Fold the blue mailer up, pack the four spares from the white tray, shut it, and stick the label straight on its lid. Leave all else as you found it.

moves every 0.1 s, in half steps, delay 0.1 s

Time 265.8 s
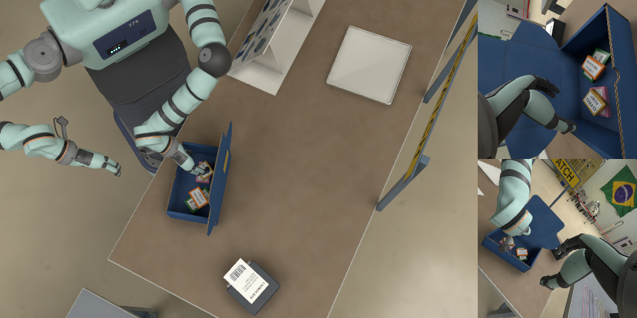C572 R392828343513599496596486474050t513508604i517570605m504571605e291793362 L445880364536588531435500576063t513499605i518423605m503423605e462807413

B493443557
B492439561
B492436565
B492433568
B492431568
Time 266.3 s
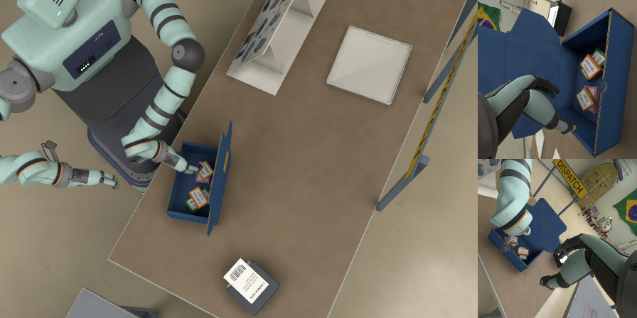C572 R391828332514599499599486497050t513508604i517570605m504571605e289793326 L437880364527588538419500559063t513499605i518423605m503423605e443807416

B492431568
B492432568
B492434567
B492436564
B492439560
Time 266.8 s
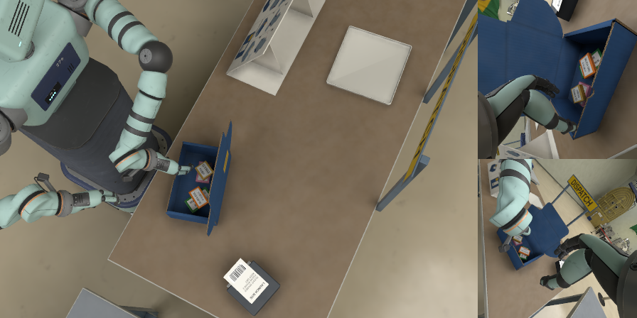C572 R393829319514599503596486523050t513508604i517570605m504571605e296793287 L429880362517588544407500536063t513499605i518423605m503423605e421807414

B493444556
B494450550
B494456544
B494463537
B495471530
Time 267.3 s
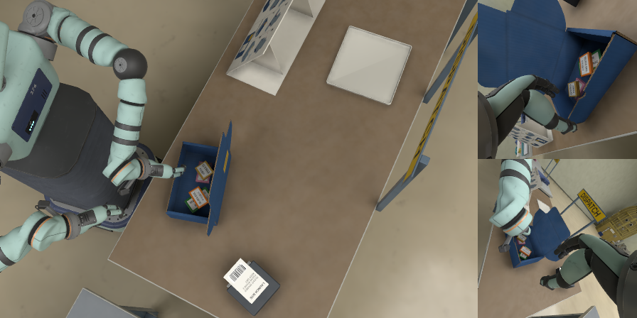C572 R397829309513599506590486541050t513508604i517570605m504571605e308793261 L424880359508588547401500517063t513499605i518423605m503423605e407807409

B497479522
B498486514
B499494506
hold
hold
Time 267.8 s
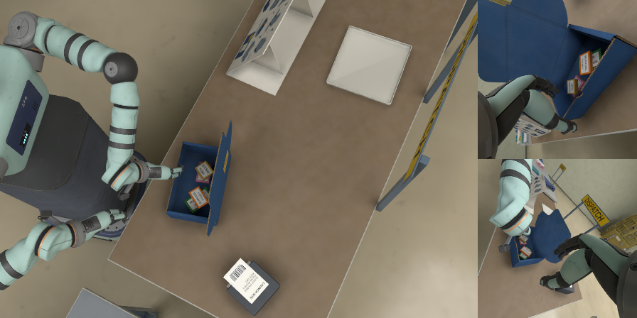C572 R399829307512599507587486546050t513508604i517570605m504571605e311793255 L423880358505588547401500511063t513499605i518423605m503423605e403807408

hold
hold
hold
R510502503498490496500t500496500i500504500m500504500 L507490508500516500500t500501500i500498500m500498500
R524508508495480494500t500497500i500503500m500503500 L517482515500530500500
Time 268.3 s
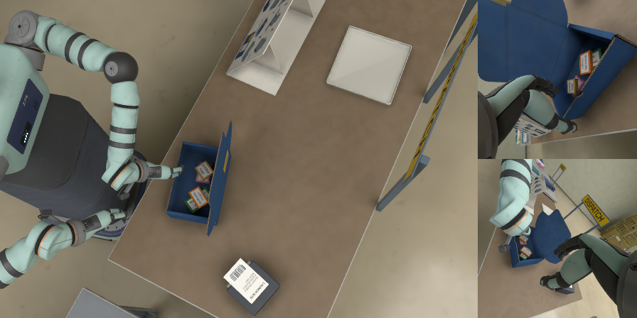C572 R399829307513599507587486547050t513508604i517570605m504571605e312793255 L423880358506588547401500512063t513499605i518423605m503423605e404807409

R529510511493478492500t500493500i500507500m500507500 L521480518500536500500
R529508511494478491500t500498500i500502500m500502500 L521482518498536499500
R527508510496478492500t500495500i500505500m500504500 L520480517498536499500
R525510506495478494500 L518480516500536500500
R525510506493478492500 L520480517500534500500
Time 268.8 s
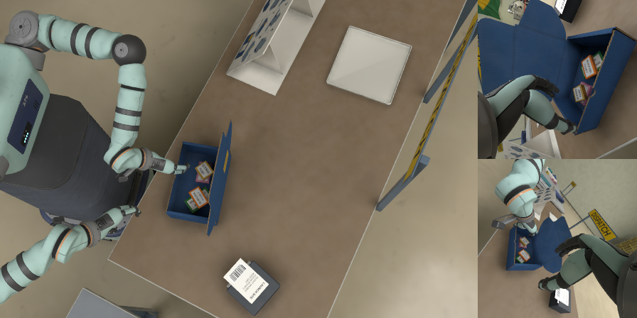C572 R407832309518598505574483566063t513502605i518577605m504577605e321798254 L430875362522588542411500545066t513500605i518421605m503421605e410806425

R527508507494478491500 L520480517500534500500
R527508507496478492500m500501500 L519482519500536500500
R527510507496480492500 L521482518500536500500
R527510510494480491500 L521480518500536500500
R527508507493478492500 L521480518500536500500
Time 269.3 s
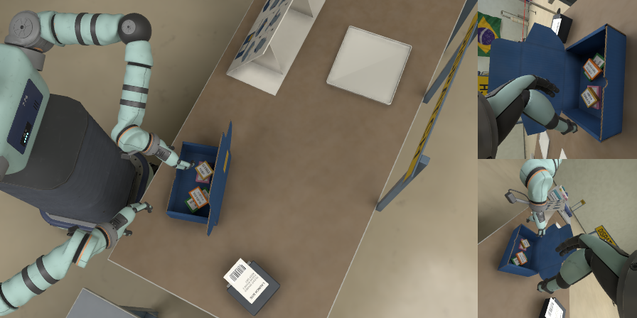C572 R416836310525597505557481580066t513500605i518579605m504579605e330804255 L436871366534588532431500573066t513500605i518421605m503421605e412806441

R527508507493478492500 L521480518500534500500
R527510507494478491500 L521482518500534500500
R527508507494478491500 L520482517500536500500
R527508507495480494500 L520480517500536500500
R525510506495480494500 L521480518498536499500
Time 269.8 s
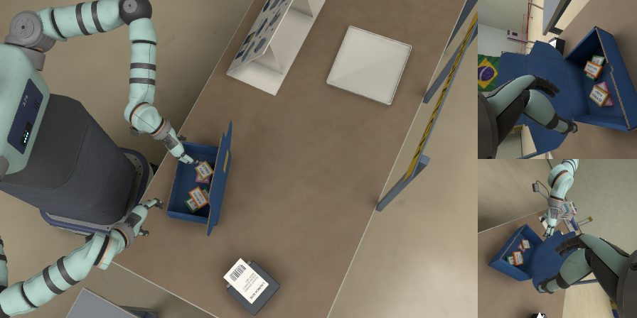C572 R424839311530595505537483591066t513500605i518579605m504579605e340811258 L443866370543588519460500592066t513500605i518421605m503421605e410805455

R525510506494478491500 L520482520498536499500
R527508507494478491500 L520482520500536500500
R527508507493478492500 L521480518500536500500
R528510506493478492500 L521480518500536500500
R528510506494478491500 L523480517500536500500
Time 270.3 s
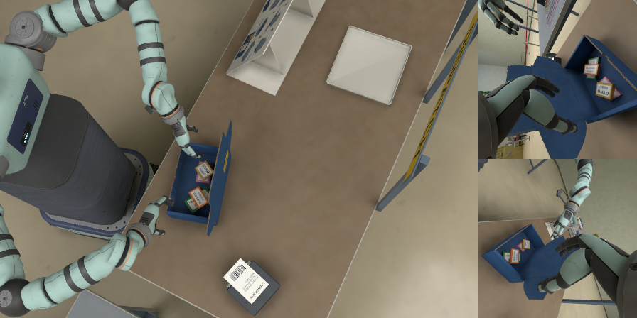C572 R432842313536593508515486598066t513500605i518579605m504579605e349816262 L449861374547588503493500600066t513500605i518421605m503421605e408801464

R525508506496480492500 L523480517500536500500
R525508506496480492500 L523480517501536498500
R527508507494478491500 L523480517501536498500e502530507
R527510507493478492500 L521482518500536500500e506534499
R528510506493478492500 L520482517500538500500
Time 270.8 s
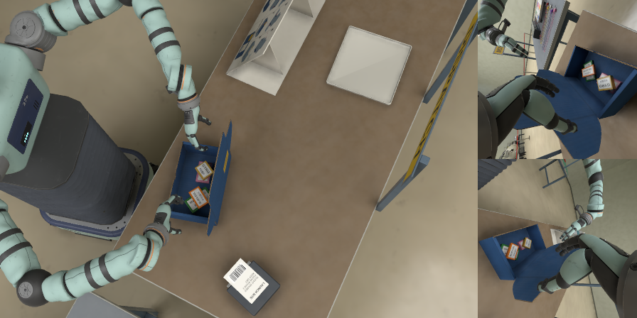C572 R441846314540591512493490599066t513500605i518579605m504579605e359820269 L456857378546588487527500596066t513500605i518421605m503421605e407805467

R526508504494480491500 L521480515498538499500
R525510506494480491500 L521480515498536499500
R525510506493478492500 L521480515500536500500
R526508504493478492500 L521480515500536500500
R525508503495480494500 L519482514501534498500e513520452
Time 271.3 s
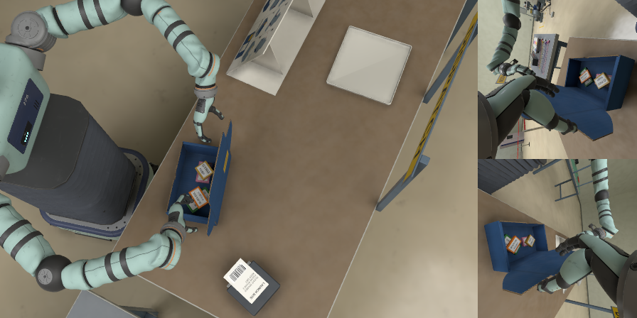C572 R449849315544588516472497596066t513500605i518579605m504579605e369821279 L463852381538588471559501581066t513500605i518421605m503421605e410812461

R514502505496488495500 L511488508501520498500
hold
hold
R496496499
L496498502500500500500
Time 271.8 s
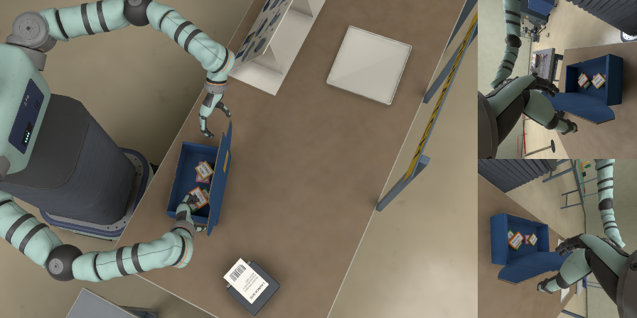C572 R452850316545588517465500594066t513500605i518579605m504579605e371821282 L465850383535588467568500573066t513500605i518421605m503421605e411814457

hold
L497498500
Le504522488
Le501542486
L497498500e499550482
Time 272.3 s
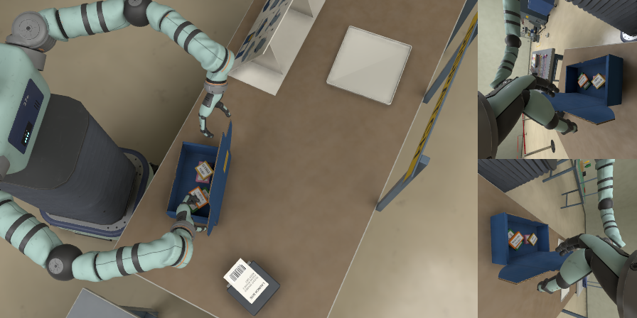C572 R452850316545588517465500594066t513500605i518579605m504579605e371821282 L465850382535588467568501573066t513500605i518421605m503421605e411818457

Le499546477
Le499544474
Le498542472
Le496542468
Le496530472
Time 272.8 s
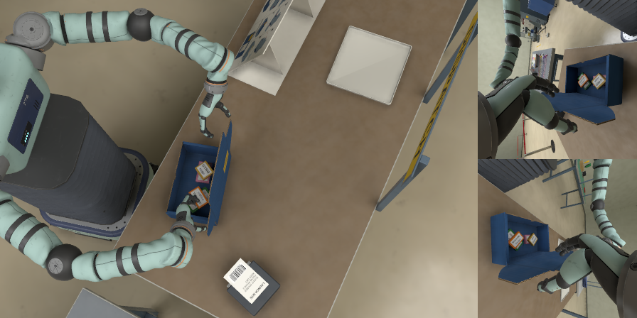C572 R452851316545588517465500594066t513500605i518579605m504579605e371821282 L465850383535588467568501573066t513500605i518421605m503421605e410831451

hold
hold
R504514505 L504514495
R513532509 L510530490
R517538510 L512536487
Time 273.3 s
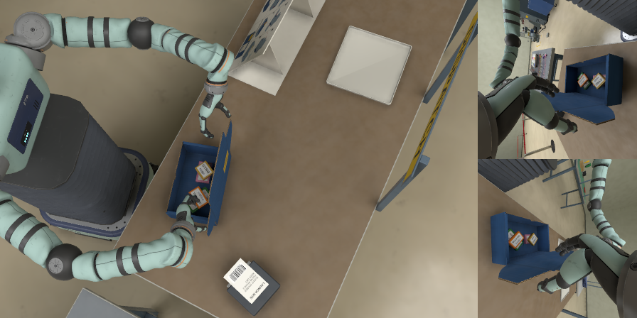C572 R453853316545588517465500594066t513500605i518579605m504579605e373823284 L466853382535588467568501573066t513500605i518421605m503421605e410833447

R516536509 L513536485501502498500
R516536509 L512536487
R513532509498502499500t500503500i500497500m500497500 L508532486500498500500t500498500i500503500m500503500
R505516506499512502500m500499500 L503518492502488501500t500497500m500501500
R498502503498522503500t500508500i500494500m500497500e493498485 L497502500502478501500t500492501i500506501m500503500
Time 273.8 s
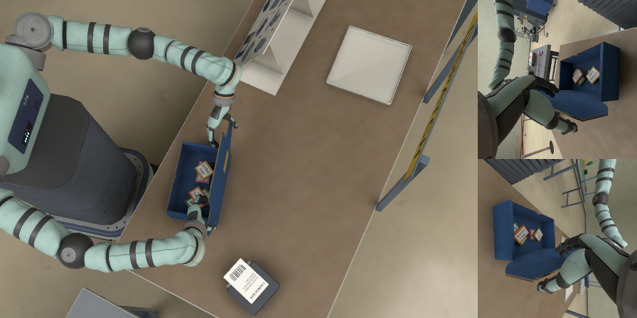C572 R458863319545588516466500594064t513501605i518577605m504577605e376826290 L470863377535588468568501574064t513499605i518423605m503422605e409835441

R490496503499528502500t500501500i500499500m500499500 L489496505501472498500t500499500i500501500m501500500
R486496502500532497500t500506500i500496500m500497500 L486496505500468497500t500496500i500504500m500502500
R485496504501534496500t501510500i500493500m500495500 L486496502498464499500t500492500i500507500m500504500
R486498502501534496500t501515500i500490500m500493500 L486496499497464498500t501485500i500511500m500506500
R488498503501534496500t502514499i500491500m499493500 L486498499498466496500
